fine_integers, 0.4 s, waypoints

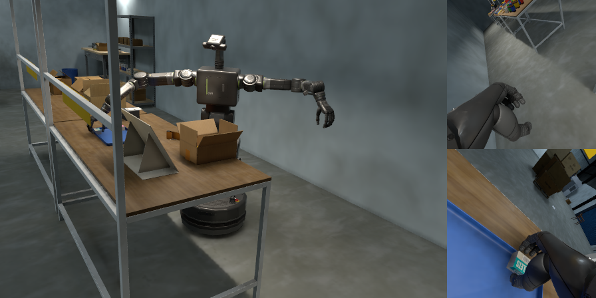R 417 -718 808, -8 -7 -99, 67 -75 0, 53, tips 15 14 125, 21 81 125, 4 83 125, -12 84 122, -28 85 110. L 407 692 980, -6 -5 -100, -76 -64 7, 40, tips 15 -19 124, 21 -74 126, 4 -75 125, -13 -75 121, -27 -77 109. Base. Camera 2499 445 1491, -93 -15 -32, -17 98 5
41713,-71753,80763,28961,11069,-1618,5298,1495,1406,12453,2102,8128,12545,390,8280,12528,-1229,8362,12178,-2769,8538,10955,40726,69223,98036,27881,-12981,-491,3992,1462,-1948,12422,2118,-7416,12561,363,-7463,12500,-1274,-7475,12141,-2745,-7702,10872,0,0,0

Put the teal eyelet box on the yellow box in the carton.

41749,-71725,80429,28940,11055,-1579,5682,1488,1088,12450,2102,8228,12545,387,8214,12525,-1232,8342,12177,-2775,8543,10953,40722,69223,98045,27880,-12981,-482,4032,1456,-1896,12420,2121,-7410,12563,364,-7534,12478,-1279,-7527,12189,-2715,-7679,10919,2,-7,2
